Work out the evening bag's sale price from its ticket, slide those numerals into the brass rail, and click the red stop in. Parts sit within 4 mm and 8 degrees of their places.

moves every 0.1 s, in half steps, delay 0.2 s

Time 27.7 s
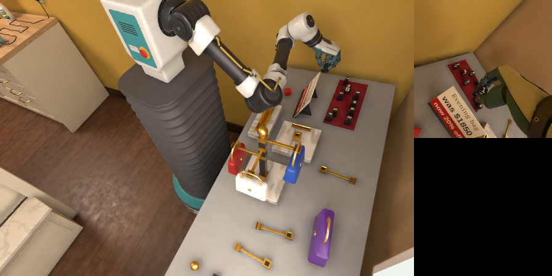C552 R589681457504599491600496493011t515534624i524560626m507560625r490543556l478542551e517652399

hold
B493505500
B481513500
B469521500
B463526499
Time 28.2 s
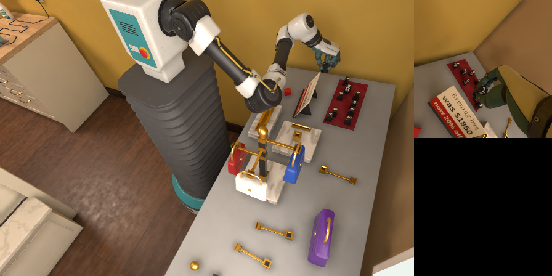C552 R586683457503599490600497493011t515534624i524560626m507560625r490543556l478542551e513652398

B460529499
B463526499
B471520500
B484511500
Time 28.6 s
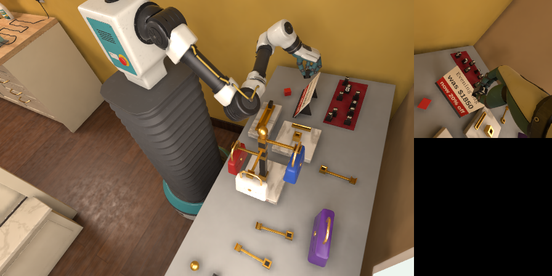C552 R564680450504599490600495493011t515534624i524560626m507560625r490543556l478542551e494652392

hold
hold
hold
hold
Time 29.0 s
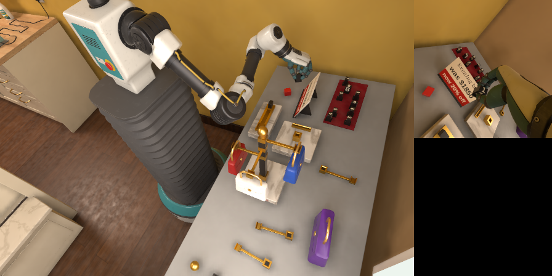C552 R561682449503600491600496493011t515534624i524560626m507560625r490543556l478542551e489653391

hold
hold
hold
hold
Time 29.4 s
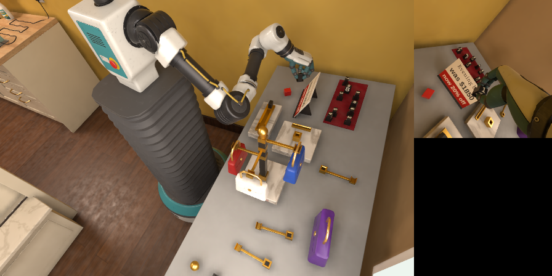C552 R561681449504599490600496493011t515534624i524560626m507560625r490543556l478542551e489652390

hold
hold
hold
R490500500500502500500
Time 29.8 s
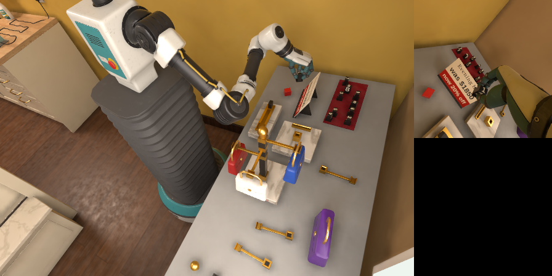C552 R561682449503599490600496493011t515534624i524560626m507560625r490543556l478542551e489652390

R480506495500504500500
R462516487502508500500
R449526478502512498500
R433538468502516498500
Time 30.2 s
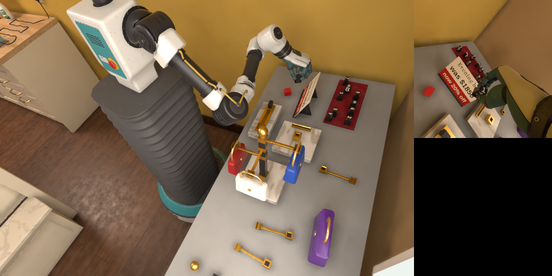C552 R558683448503600491599496490011t515534624i524560626m507560625r490543556l478542551e488652388

R423546460504520500500
R421550454504520502500
R423552452504520502500
R426554450504522500500
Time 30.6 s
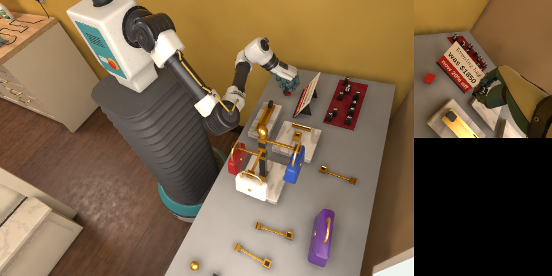C552 R544692440503600493597496478011t515534624i524560626m507560625r490543556l478542551e479651378

R428552448504522500500
R428550444506520502500
R430548444506520502500
R437542450506518502500
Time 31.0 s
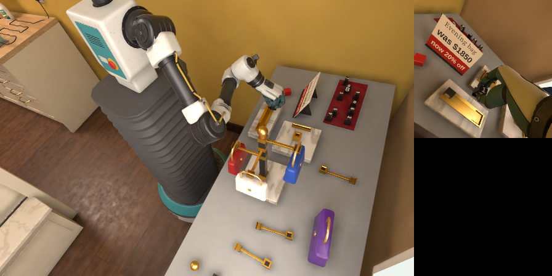C552 R529703429502600496593497464011t515534624i524560626m507560625r490543556l478542551e467649368

R447532460504516502500
R463520473502510502500
R477512483502506502500
R490504494
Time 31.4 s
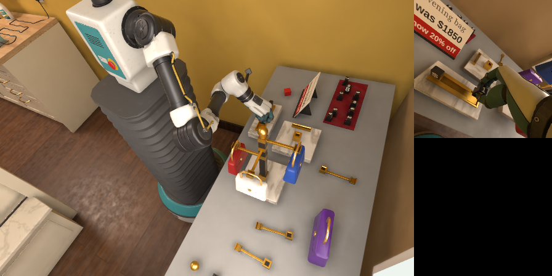C552 R518710419500600500589500453011t515534624i524560626m507560625r490543556l478542551e458646362

hold
hold
hold
hold
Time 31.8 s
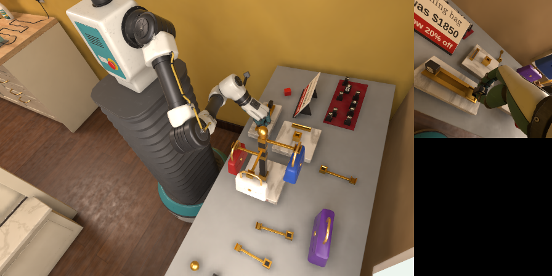C552 R517711418500600500588500453011t515534624i524560626m507560625r490543556l478542551e458644360

hold
hold
R500500506
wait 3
R498508506500500498500
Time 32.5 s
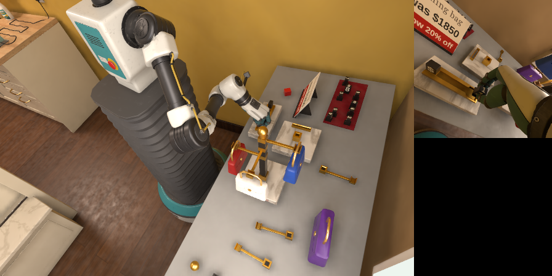C552 R517711419500600500588500453011t515534624i524560626m507560625r490543556l478542551e457645361

R498516510498502496500
R498522514498502496500
R502520516
R502520514
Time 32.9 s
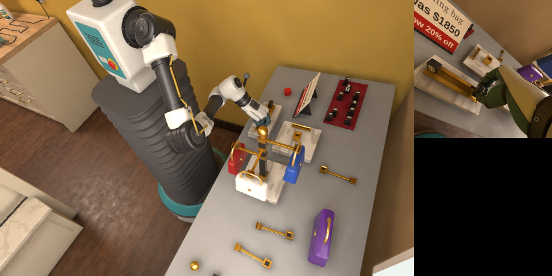C552 R517714420502600500588498452011t515534624i524560626m507560625r490543556l478542551e451652365

R502516510
hold
hold
hold
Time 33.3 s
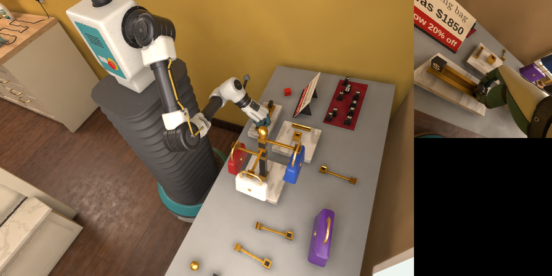C552 R517717421502600499588498452011t515534624i524560626m507560625r490543556l478542551e448656369

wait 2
R502500506
R504500512498502502500
R509500520
R513500528
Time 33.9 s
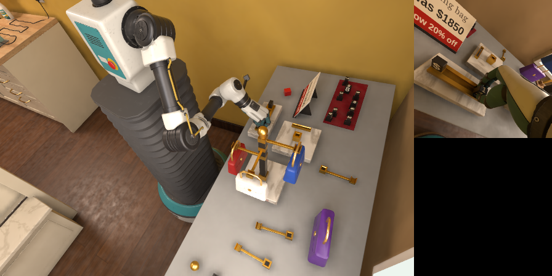C552 R517717422502600499588498452011t515534624i524560626m507560625r490543556l478542551e448657370

R517500537500500502500
R521500541
R523500545
R523500547
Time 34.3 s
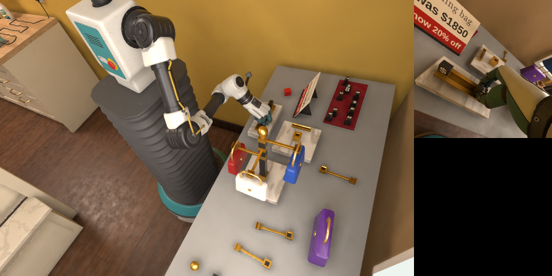C552 R520717427501600499587499451011t515534624i524560626m507560625r490543556l478542551e448663378

R523500547
R523500547
R521500543
R517500537
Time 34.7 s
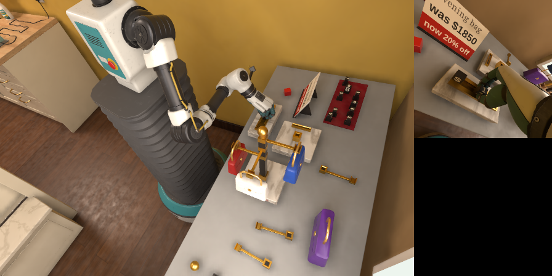C552 R525717435501600499587499451011t515534624i524560625m507560625r490543556l478542551e449670389

R513500528
R509500520
R504500512
hold
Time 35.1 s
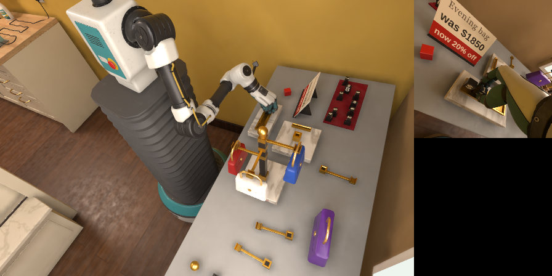C552 R528717442501600499587499451011t515534624i524560625m507560625r490543556l478542551e451672396

hold
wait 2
R500500504
R500502504500502500500
R502502506
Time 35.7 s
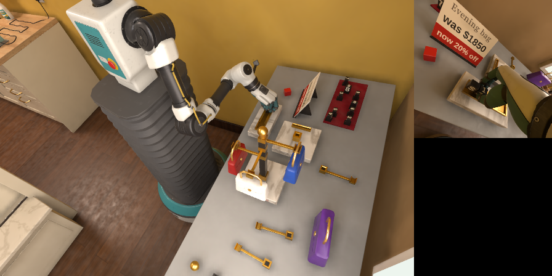C552 R529717442501600499587499451011t515534624i524560625m507560625r490543556l478542551e451673397

R502502508498502500500
hold
hold
hold
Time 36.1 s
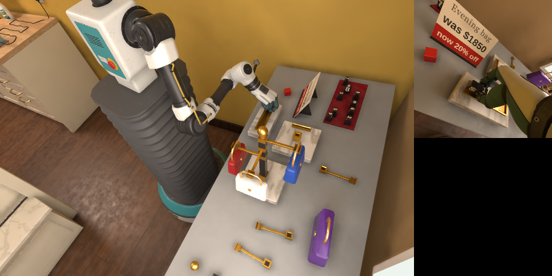C552 R529717443501600498587498450011t514534624i524560625m507560625r490543556l478542551e451673399

Rt503514496i499493498m499492497
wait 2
Rt501507498i500497499m500496498
Rt500501500i499500500m501500500
Rt500498500i500502500m500502500
Rt500496500i500504500m500504500
Rt500493500i500508500m500508500r500499502l500499501
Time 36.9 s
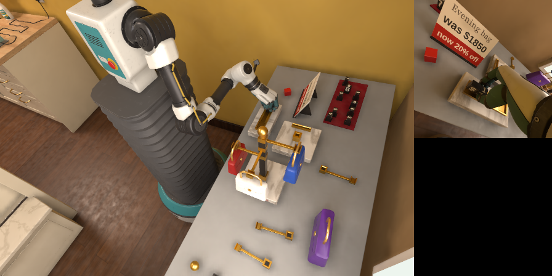C552 R529718443501600498587498451014t514533625i523561626m507561626r490543556l478542551e451673399

Rt501493500m500506500r501496503l501498505
Rt501496500i500505500r500499505l500499504
Ri500501500r500499503l501498504
Rr500501505l500499504
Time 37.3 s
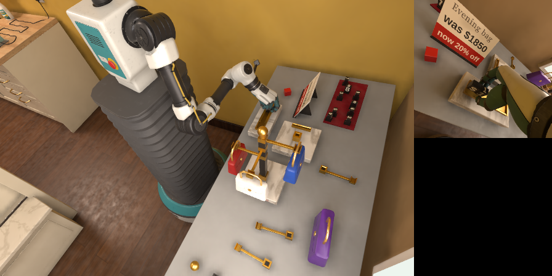C552 R529718443501600498587498450028t515526625i524569626m507568626r490540559l478540554e451673399

Ri500499500r500499505l501499504
Rl500501503
Rr500500502l501500502
R500492502r500500501l500500501
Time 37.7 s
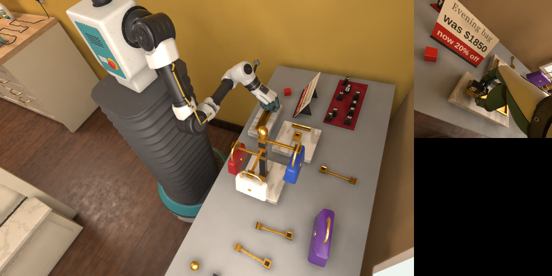C552 R529718443501600498587498450028t515526625i524568626m506568626r490540565l479539559e451673399

R500482502r500500501
R500464502
R498446502
R504434494498502500500
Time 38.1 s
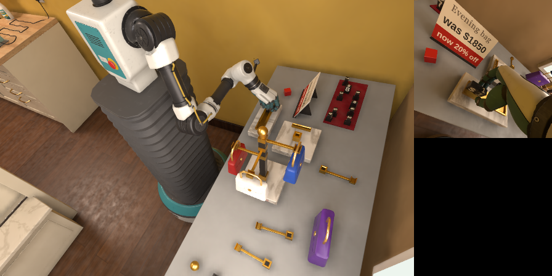C552 R529715443501600498587498450027t515526625i524568626m506568626r490540566l478539560e452673398

R519436477494504502500
R539454455488504504500
R558478436484506506500
R574496428482506507500
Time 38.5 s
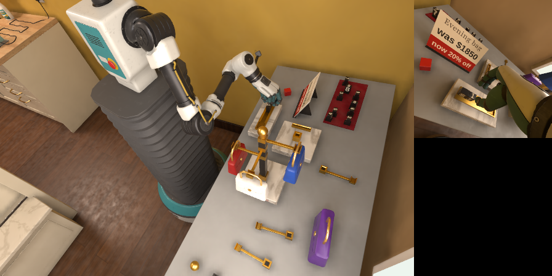C552 R533704439500600495586497449027t515526625i524568626m506568626r490540566l478539560e461668392

R586504431484508508500
R590506439490506506500
R594506445494506506500
R598504447498504506500
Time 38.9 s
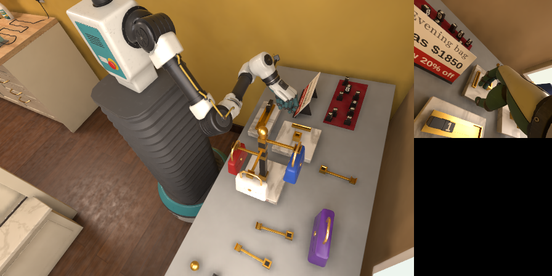C552 R549704424494599485584496445027t515526625i524568626m506568626r490540566l478539560e478656383

R600504451500504506500
R601504457506504506500
R605508467512504504500
R604512489518502503500
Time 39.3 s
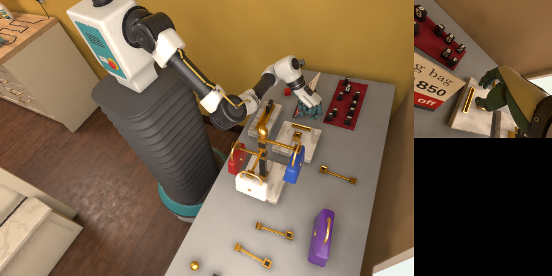C552 R569706414489598485582501443027t515526625i524568626m506568626r490540566l478539560e489649385

R595522521524500503500
R579526548526500501500
R558526564522500501500
R538520559518498499500
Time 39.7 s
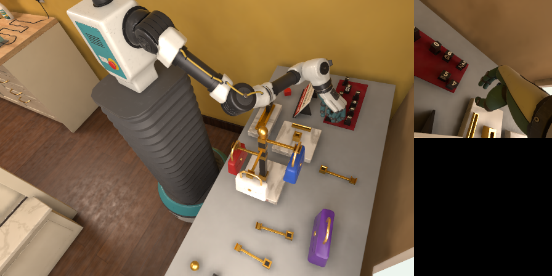C552 R588710416485599501581512442027t515526625i524568626m506568626r490540566l478539560e498650402

R523512545512498498500
R509506526506498498500
hold
hold
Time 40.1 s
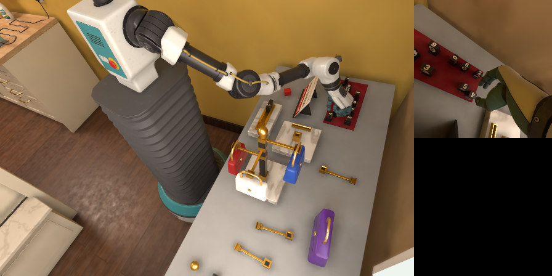C552 R595714425485598510581518444027t515526625i524568626m506568626r490540566l478539560e502650415

hold
hold
hold
hold
hold
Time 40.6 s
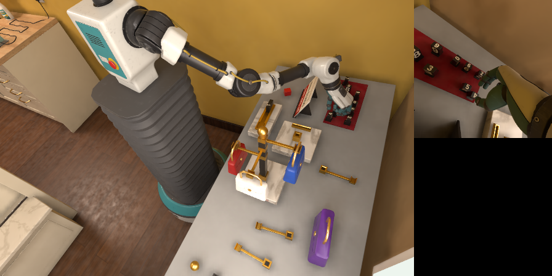C552 R595714425486598510581517444027t515526625i524568626m506568626r490540566l478539560e502650415

R494494498
hold
hold
hold
R494504500500498500500
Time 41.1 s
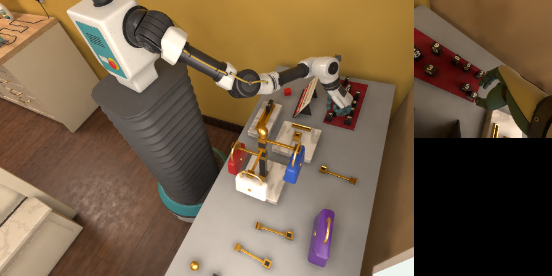C552 R594714425486598510581517444027t515526625i524568626m506568626r490540566l478539560e502650415

R492512502
R488522502500496500500
R488526504500496500500
R490530504
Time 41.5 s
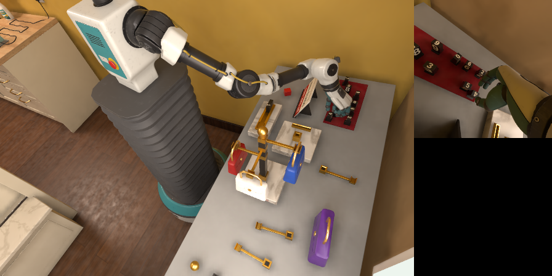C552 R593716425485598509582517446027t515526625i524568626m506568626r490540566l478539560e501651415

R492528504
R492524504
R492518504
R494508502
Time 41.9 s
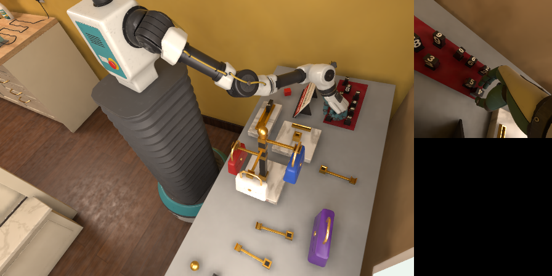C552 R592723426485598509583518447027t515526625i524568626m506568626r490540566l478539560e500652418

hold
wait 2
Rt500506500i500495500m500494500
hold
Ri500494500m500494500
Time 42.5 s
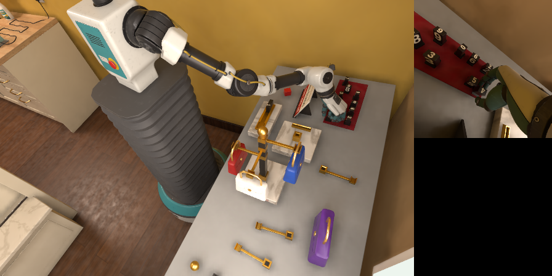C552 R592725426485598509583518447027t515526625i524568626m506568626r490540566l478539560e500652419

Rt500505500i500494500m500494500
Rt500505500i500494500m500494500
Rt500500499i500496500m500497500
Rt500506498i499497499m500498498
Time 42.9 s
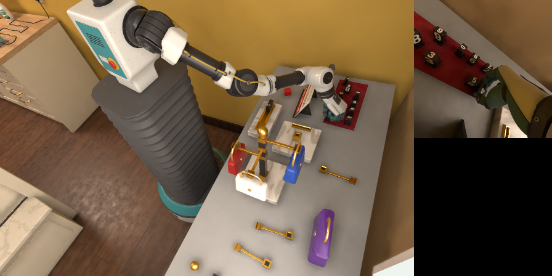C552 R592725426485598509583518447014t515531625i524561626m506561626r490540566l478539560e500652419

Rt501512496i499496498m499496497r500500497l501500497
Rt501517495i499494497m499494497
Rt502515495r500500497
R498490500t502514496i499493498m500493497r500500497l501501497
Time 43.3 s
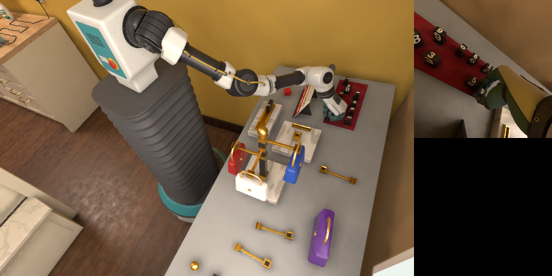C552 R592724426485598509583518447012t515533624i524560626m506560625r490540564l479539558e500652419

R498482500r500500497
R498468500
R496452500t501513496i498492497r500500497l500500498
R496440498
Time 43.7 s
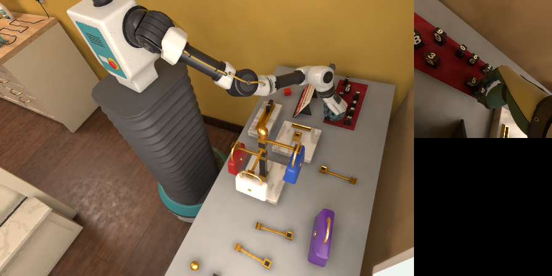C552 R592723426485598509583518446011t515534624i524560626m506560625r490540561l479540555e500652417

R496434500
R496434500500492502500r500501498l500501498
R496438498498480504500
R498446496496472506500
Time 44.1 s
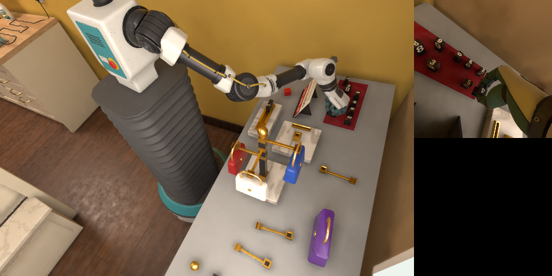C552 R592712426485598509583517447011t515533624i523560625m506560625r490540558l479540553e500651409

R498460496496472506500r499501499l500501499
R498472498498478506500
R496482500498486504500
R496488500500492502500r500502499
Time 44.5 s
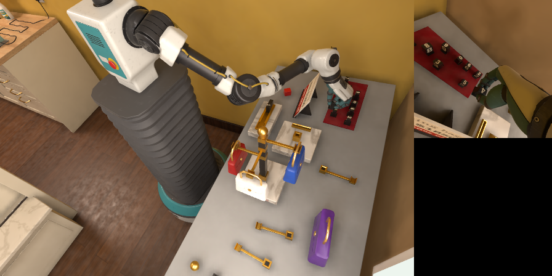C552 R592703425481598504590519462011t515533624i523560625m506560625r490541557l478541551e502647404

R496494500
hold
hold
hold
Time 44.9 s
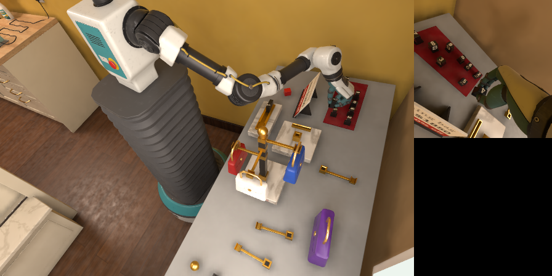C552 R591702425479598502592521466011t515533624i523560625m506560625r490543556l478542551e502646403

B500500499
B500502489
B500505471
B501507455
B501508448
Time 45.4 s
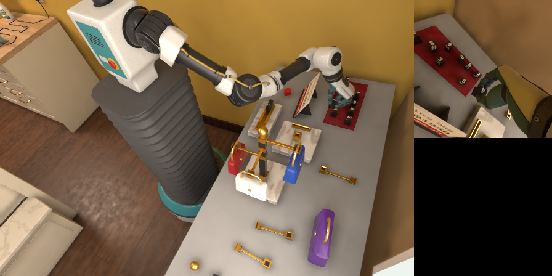C552 R591702421479598503591521464011t515533624i523560625m506560625r490543556l478542551e499646400

B500507453
B500505466
hold
hold
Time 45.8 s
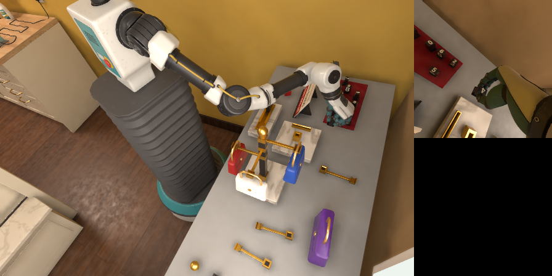C552 R582701397480598506585521452011t515533624i523560625m506560625r490543556l478542551e489646389

hold
R500498502498500500500
hold
hold
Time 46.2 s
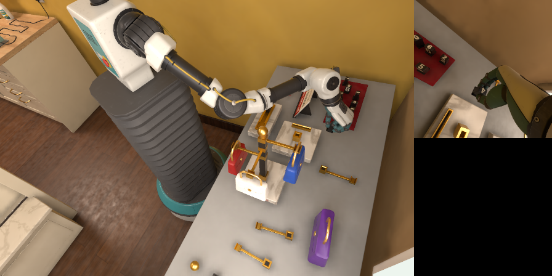C552 R582702395480598506584521451011t515533624i523560625m506560625r490543556l478542551e489646389

hold
hold
hold
hold
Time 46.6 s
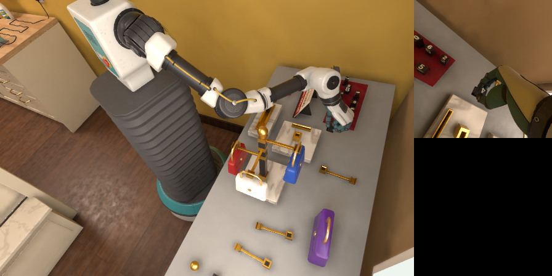C552 R581701395480598506585520451011t515533624i523560625m506560625r490543556l478542551e489646390

hold
R494496503500496500500
R493496505498492502500
R487496508499484504500
R484494512497476507500
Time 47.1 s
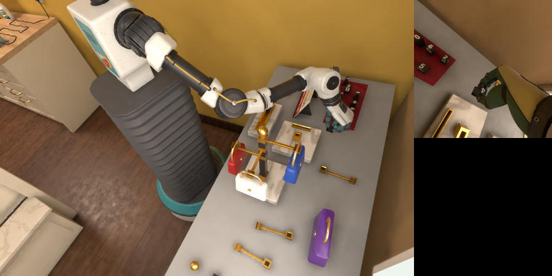C552 R581702395479598505586521453011t515533624i523560625m506560625r490543556l478542551e489646389

R478494515497468510500
R476494518497464510500
R474496518497462510500
R473496520495462511500
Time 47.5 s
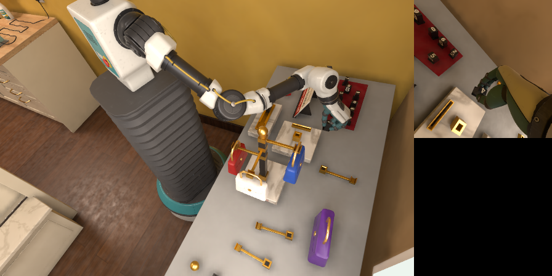C552 R578701397474596499591525467011t515533624i523560625m506560625r490543556l478542551e488646388

R473496520496462513500
R473496520498462512500
R472494518497460510500
R470496516497460510500
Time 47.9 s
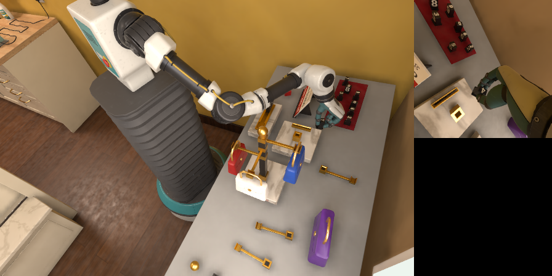C552 R573701401468594489595531491011t515533624i523560625m506560625r490543556l478542551e487646385

R470496516497462510500
R470496518497462510500
R470496518499462510500
R470496516499462510500
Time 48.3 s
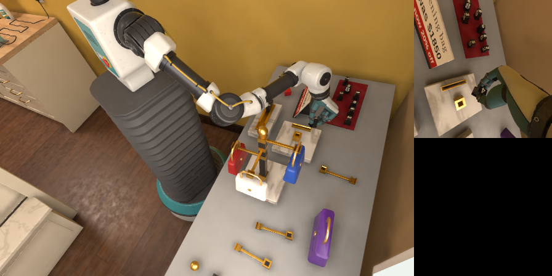C552 R567701404465591477590539519011t515533624i523560625m506560625r490543556l478542551e486645382

R468496517499462510500
R468496517497460510500
R468496515497460510500
R468498515499460510500
